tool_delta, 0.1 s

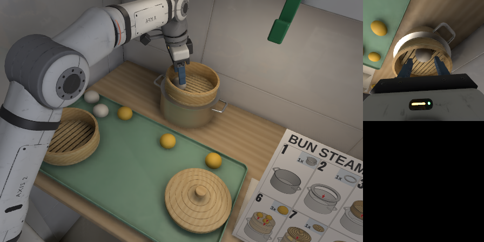R 56 475 668, 21 98 5, -25 0 97, 57. Camera 1432, 9 72 69, 99 -13 0

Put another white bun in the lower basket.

R518481481498499494500
